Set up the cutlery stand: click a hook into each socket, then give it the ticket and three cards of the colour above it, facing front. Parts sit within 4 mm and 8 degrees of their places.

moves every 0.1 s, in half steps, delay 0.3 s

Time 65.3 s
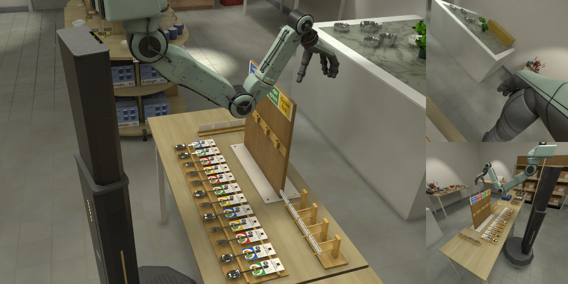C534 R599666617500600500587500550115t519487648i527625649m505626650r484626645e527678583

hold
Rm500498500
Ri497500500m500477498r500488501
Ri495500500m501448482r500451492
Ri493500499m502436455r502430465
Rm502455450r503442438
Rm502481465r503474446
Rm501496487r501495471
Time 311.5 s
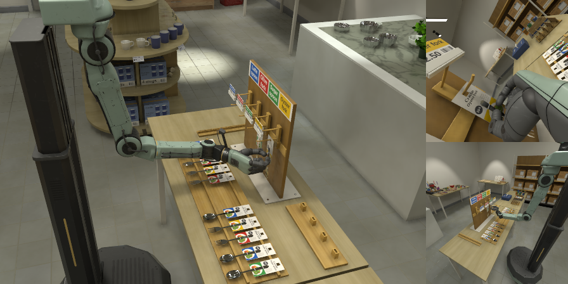C534 R561751601596499526526508404002t522541629i524572630m508553586r487548578e420730592

R478522460494500521500m499500501
R496526460490498527500
R506530459491500529500m500500501
R508530459491500531500
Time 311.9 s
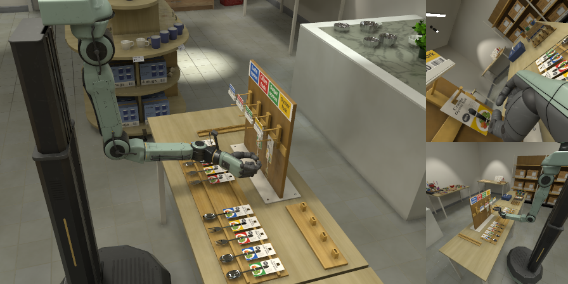C534 R552754594596508526526507404002t522541629i524572630m508553589r487548579e409731589

R508530459489500531500
R508528457489500531500
R506530455489500533500
R503530449489500535500
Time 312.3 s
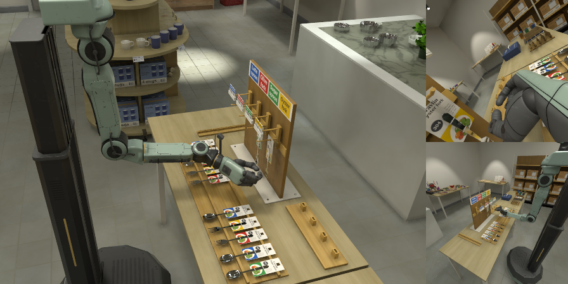C534 R553762585592531526525506403002t522541629i524572630m508552589r487548579e407731588

R498526440487500535500
R494522432487498535500
R487520425489498535500
R484516419489500535500
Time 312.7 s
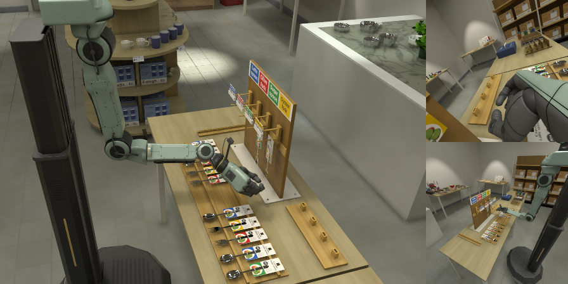C534 R554769574581554522524504403002t522541629i524572630m508552589r487548579e412731588

R482516417487500537500
R482516417487500537500
R484516417487500535500
R484518417487500535500
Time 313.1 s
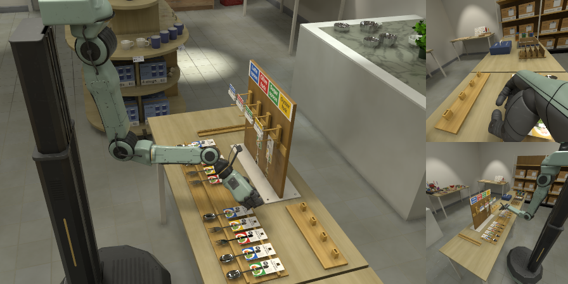C534 R550774557563575518524502403002t522541629i524572630m508552589r487548579e417731586

R484518417487500537500
R484518417487500537500
R484518417487500535500
R484518417487500535500
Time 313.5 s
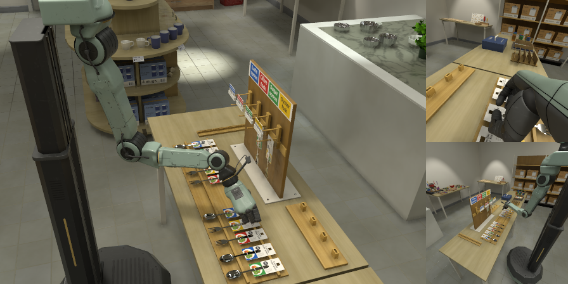C534 R546779538541591511525500403002t522541629i524572630m508552589r487548579e426729582

R484518417487500535500
R487522427489500531500
R492534453494500521500
R496538476497502510500
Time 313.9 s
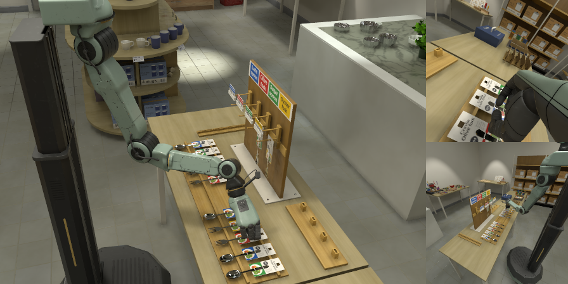C534 R541784519514599502526498403002t522541629i524572630m508552589r487548579e438725576

R497522492
R498504500498500500500
R500498502
hold
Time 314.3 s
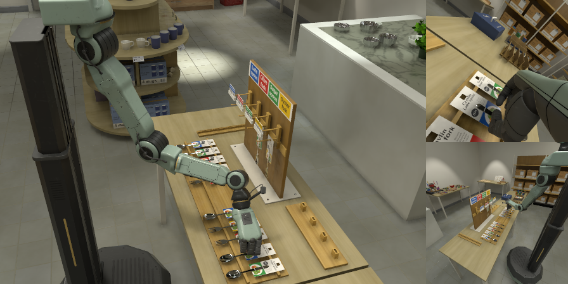C534 R539791510501600498525498403002t522541629i524572630m508553589r487548579e447720570

R502506500
R502522502
R502530502
R502524502
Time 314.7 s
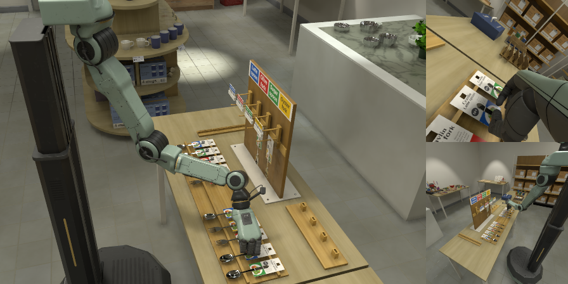C534 R539791510501600498525498403002t522541629i524572630m508553589r487548579e447720570

R502514500t500503500i500497500
R500508500t500505500i500495500
hold
Rt500499500i500495500
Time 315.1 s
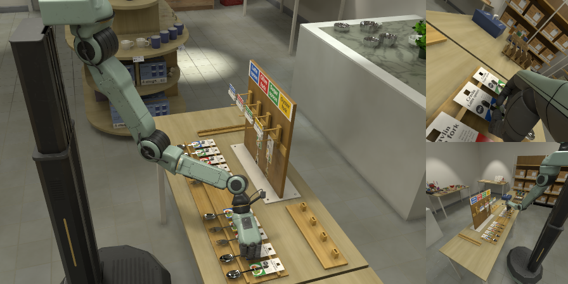C534 R539796510501600498525498403002t522541629i524572630m508553589r487548579e449719570

Rt500500499i500499499
Rt501503498i501498498m500500498r500500499
Rt501506497i501497498m500499496r500500496
Rt501506497i501496498
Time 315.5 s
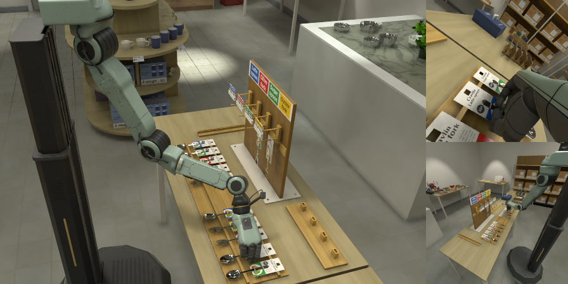C534 R540796510501600498525497403000t522543629i525567631m508552589r487548579e449719570

R500500500m500500496r500500496
R500494500i501495498m500500496r500500497
R498478504m500500496r500500497
R497452512500500496500m500500496r500501497
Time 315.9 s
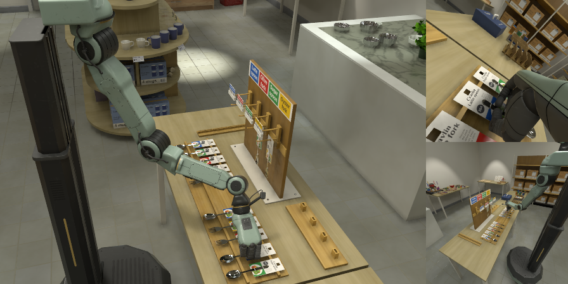C534 R539797510501600498525498403000t522544628i525567630m508552586r487548576e449719570

R495440533501500490500
R490452563504500484500t501506497m500500496r500501497
R484468590508500477500
R481476602510500475500m500501497r500501497
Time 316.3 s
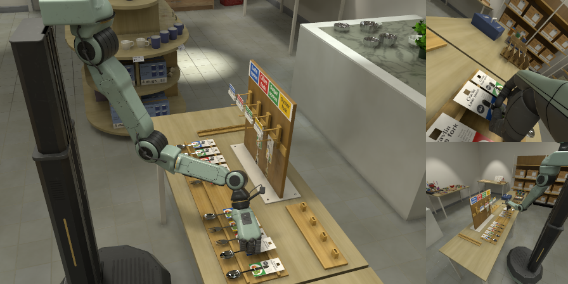C534 R539789512503600498525497403000t522544628i525567630m508552580r487549572e446720571

R484478606510500473500
R484480606510500473500
R482482606510500473500m500501499r500501499
R482482606509500471500
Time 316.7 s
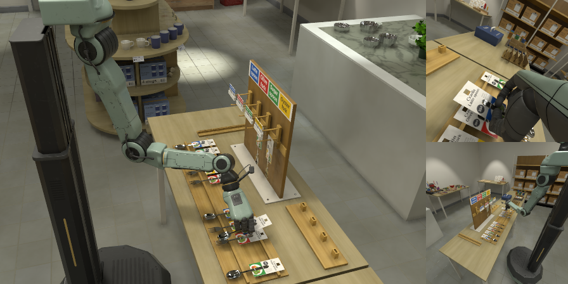C534 R536782532520598503525498403000t522544628i525567630m508553577r486550568e432727579

R484482606511500471500
R484482608511500471500
R484482608510500473500
R484482608510500473500
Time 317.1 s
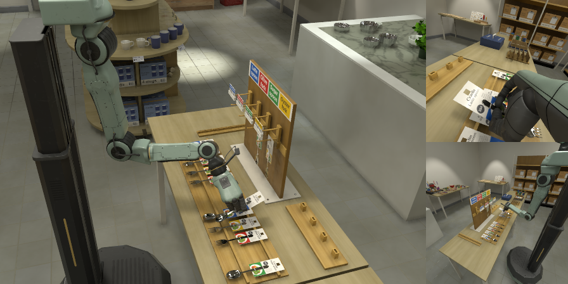C534 R533777555541591509524499403000t522544628i525567630m508554576r486551567e415731586

R484482606511500471500
R484484606511500471500
R484482608511498471500
R484482608509498471500
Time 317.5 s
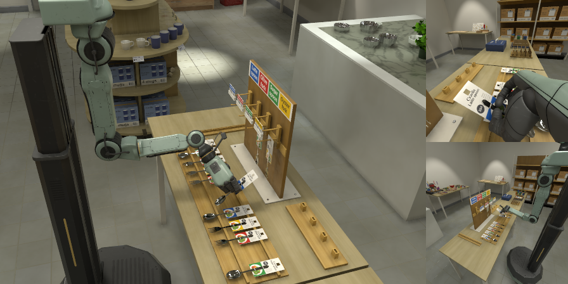C534 R530772579559580514523500403000t522544628i525567630m508554576r486551567e402731587

R484482606509498471500
R484480606511498471500
R482478606511498471500
R482476606511498469500
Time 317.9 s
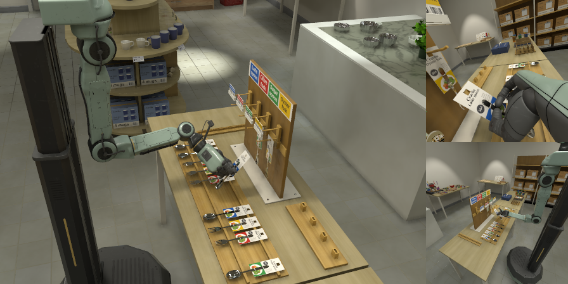C534 R526768602575564519523502403000t522544628i525567630m508554576r486551567e396731584

R482476606511500469500
R482476606511500469500
R482474606511498469500
R482474608509498469500
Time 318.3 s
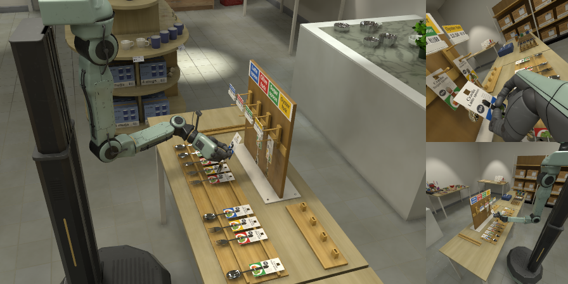C534 R522761625587543523524504403000t522544628i525567630m508554576r486551567e399731584

R482476608509498469500
R484476606511498469500
R491476597510500473500
R506482582506500479500
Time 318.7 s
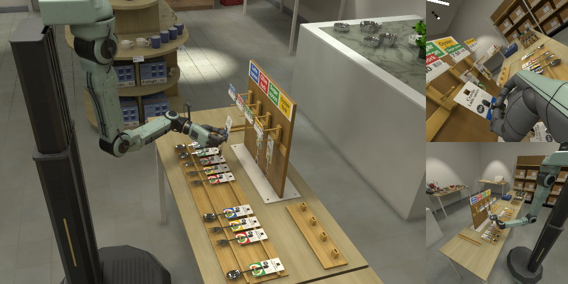C534 R518755648595520525525505403000t522544628i525567631m508554576r486551567e407731593

R518488559505498486500
R523494532
R521498510
R510500501
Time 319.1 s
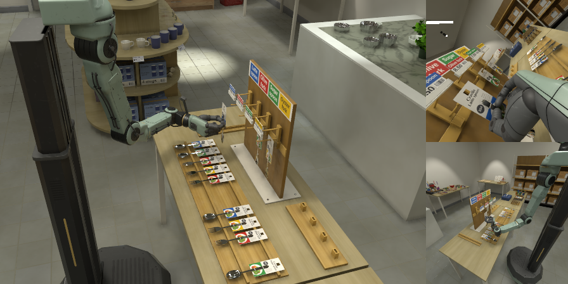C534 R518749668597500526525506404000t522544628i525567631m508554576r486551567e415728609

hold
hold
hold
R506500501500500502500
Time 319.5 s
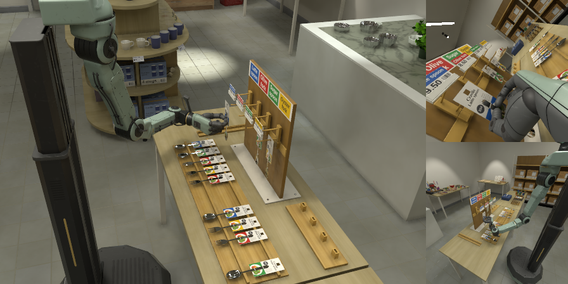C534 R521749671596499526526507404000t522544628i525567631m508554576r486551567e418727614

R514500505500502502500
R527500508500502502500
R537504511
R547504514500500502500
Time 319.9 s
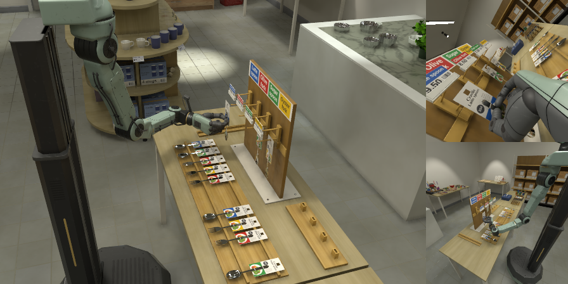C534 R522749671596499526526507404000t522544628i525567631m508554576r486551567e418727614

R552504515
R550504515
R545504514
R531502509
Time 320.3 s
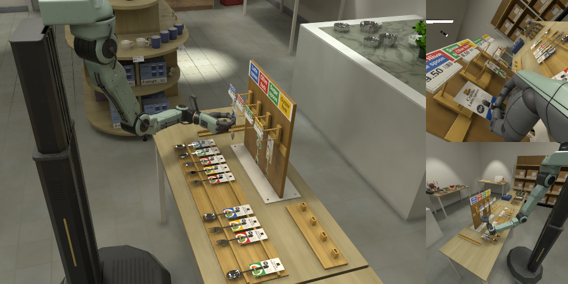C534 R531750674597500525525507404000t522544628i525567631m508554576r486551567e423724620

R514502505
hold
R500498500
hold
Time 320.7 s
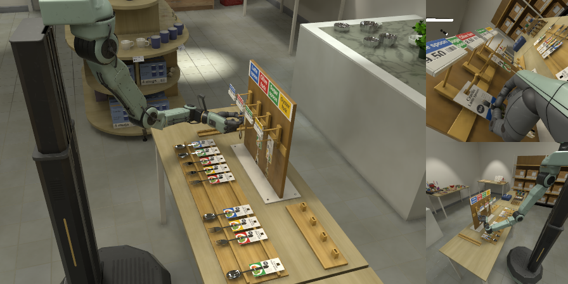C534 R539751676597500525525507404000t522544628i525567631m508554576r486551567e431720627

hold
R502500500498500502500t501506498i500494497
R502500498
R500502498
Rt502505498i501496498
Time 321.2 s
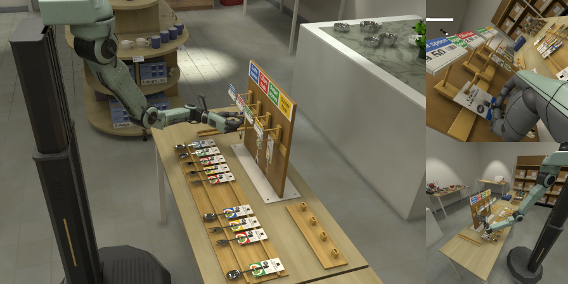C534 R539751676597501525525508404000t522544628i525567631m508554576r486551567e431719627

Rt500502499i500499499
Rt499500500i500501500
Rt500499499
Ri500502500
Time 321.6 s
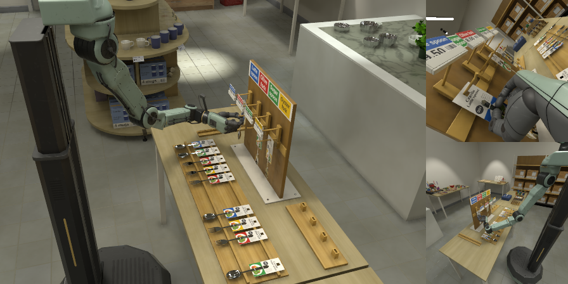C534 R539751676597502525525507404000t523543629i525567630m508554576r486551567e431719627

Rt500497500i499504500m500499504r500499504
Rt500498500m500499507r500497507
Rm500500507r500497508
R498500498m500500507r500499507
